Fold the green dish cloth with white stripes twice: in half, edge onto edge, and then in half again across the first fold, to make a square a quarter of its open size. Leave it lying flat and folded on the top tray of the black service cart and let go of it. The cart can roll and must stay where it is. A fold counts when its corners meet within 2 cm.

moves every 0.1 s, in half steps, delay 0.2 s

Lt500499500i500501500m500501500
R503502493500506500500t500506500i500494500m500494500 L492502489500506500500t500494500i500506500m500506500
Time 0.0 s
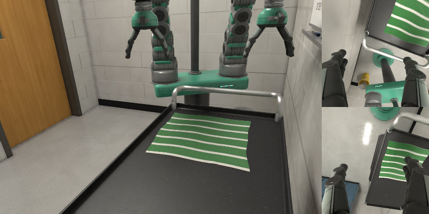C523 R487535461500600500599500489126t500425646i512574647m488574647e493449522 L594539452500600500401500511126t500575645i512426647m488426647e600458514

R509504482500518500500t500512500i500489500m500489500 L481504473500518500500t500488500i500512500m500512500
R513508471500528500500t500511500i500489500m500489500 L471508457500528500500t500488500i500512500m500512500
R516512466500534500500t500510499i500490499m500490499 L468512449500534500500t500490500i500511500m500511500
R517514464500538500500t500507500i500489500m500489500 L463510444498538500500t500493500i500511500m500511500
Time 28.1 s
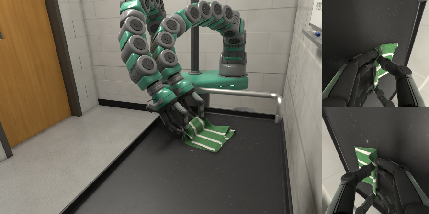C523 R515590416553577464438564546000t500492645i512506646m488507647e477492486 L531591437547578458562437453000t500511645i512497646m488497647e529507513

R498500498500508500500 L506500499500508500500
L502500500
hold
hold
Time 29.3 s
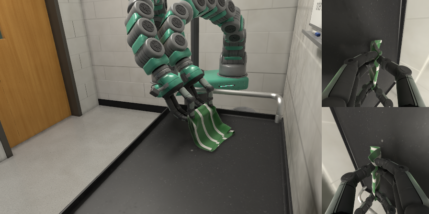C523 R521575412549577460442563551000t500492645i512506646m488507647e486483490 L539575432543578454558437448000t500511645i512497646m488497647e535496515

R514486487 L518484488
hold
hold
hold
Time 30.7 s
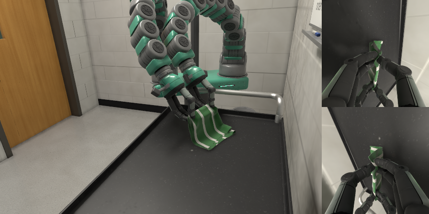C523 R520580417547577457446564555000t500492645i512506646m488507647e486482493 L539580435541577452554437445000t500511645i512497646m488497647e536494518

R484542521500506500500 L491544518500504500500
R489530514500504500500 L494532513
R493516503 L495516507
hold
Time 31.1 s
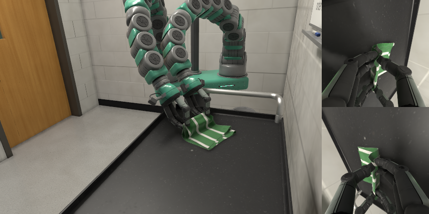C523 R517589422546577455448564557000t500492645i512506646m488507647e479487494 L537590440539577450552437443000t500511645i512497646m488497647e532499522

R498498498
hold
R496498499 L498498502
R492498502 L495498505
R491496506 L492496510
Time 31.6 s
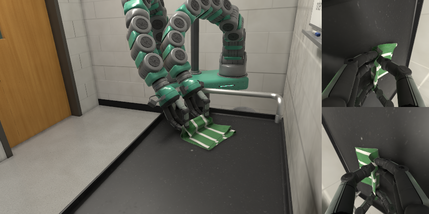C523 R516591423545577455448564557000t500492645i512506646m488507647e478489494 L536591440539577450552437443000t500511645i512497646m488497647e531501522

R493496503
L498496502500502500500
L500498500
hold
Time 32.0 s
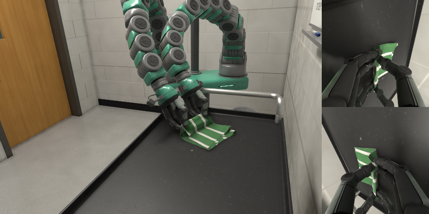C523 R515591424545577455448564557000t500492645i512506646m488507647e477489495 L535591442539577450552437442000t500511645i512497646m488497647e531501523

R500500500 L500500500
hold
hold
hold
R500500500 L500500500
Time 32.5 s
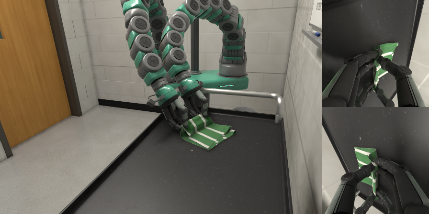C523 R516591424545577455448564557000t500492645i512506646m488507647e477489495 L535591442539577450551437442000t500511645i512497646m488497647e531501523

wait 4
Rt500516491i500488494m500486493 Lt500483491i500511494m500513493
Rt500497498i500506499m500504498 Lt500501498i500492500m500494499
Rt500478501i500520501m500518500 Lt500520501i500474501m500475500
Rt500474501i500527501m500524500 Lt500525501m500469500
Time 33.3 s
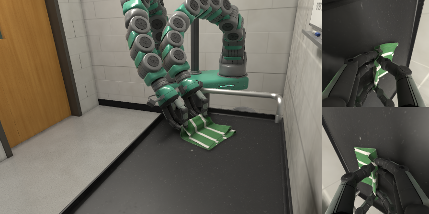C523 R516591424545577455448564557000t500492645i512506646m488507647e477489495 L535591442539577450551437442000t500511645i512497646m488497647e531501523

Rt500474501i500525501m500524501 Lt500525502i500477501m500473501
Rt500486500i500515500m500517500 Lt500513500i500485500m500485500
Rt500494500m500509500 Lt500505500
Ri500502500 Li500496500
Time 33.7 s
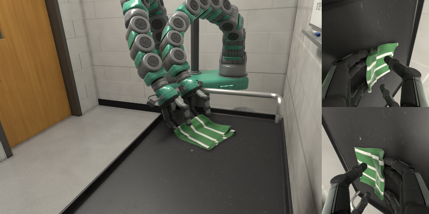C523 R516591424545577455448564557042t500469646i512529647m488527647e477489495 L535591442539577450551437442043t500532646i512473647m488470647e531501523

Rm500501500
hold
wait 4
R491488508500500502500 L492488510500500502500
R477468519503500504500 L480468522503500504500
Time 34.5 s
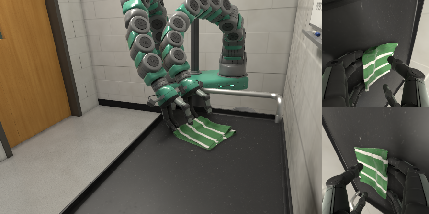C523 R516591424545577455448564557055t500463646i512535647m488535647e477489495 L535591442539577450551437442055t500537645i512465647m488464647e531501523

R472444524507500505500 L477444527507500505500
R476428521512500508500 L482428524512500508500
R482418512514500511500 L490418520514498511500
R485412499515500515500 L500414512515498513500
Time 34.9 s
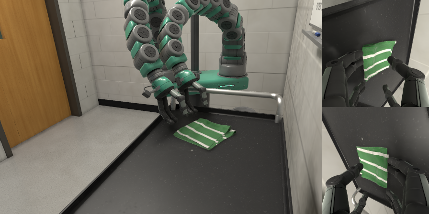C523 R511582428543580457447561559055t500463646i512535647m488535647e479482500 L531582446536580452553440440055t500537645i512465647m488464647e531495527

R488416490518500517500 L506416509518500517500
R487428486522500518500 L514426511520500519500
R487450486521500516500 L514450511520500517500
R490474492517498513500 L512476510517500513500
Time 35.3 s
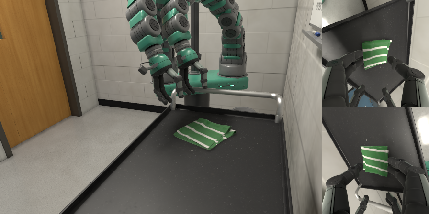C523 R508564428533589467441546566055t500463646i512535647m488535647e495469503 L531564449526589463560454434055t500537645i512465647m488464647e540479526

R493492495510498508500 L505492507512500508500
R495498497505500503500
hold
hold
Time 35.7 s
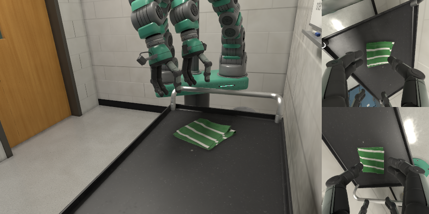C523 R506559426524594477437534570055t500463646i512535647m488535647e501469500 L533559451519594472563467430055t500537645i512465647m488464647e549472523

hold
hold
hold
hold
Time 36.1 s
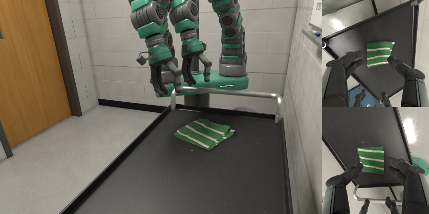C523 R506559426525594477437533570055t500463646i512535647m488535647e501469499 L533559451519594472563467430055t500537645i512465647m488464647e549472523

hold
hold
hold
hold
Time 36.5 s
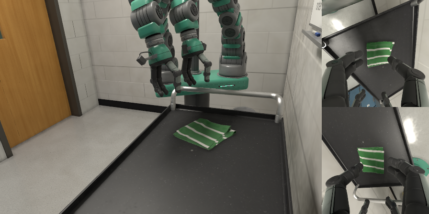C523 R506559426525594477437534570055t500463646i512535647m488535647e501469499 L533559451519594472563467430055t500537645i512465647m488464647e549472523

done
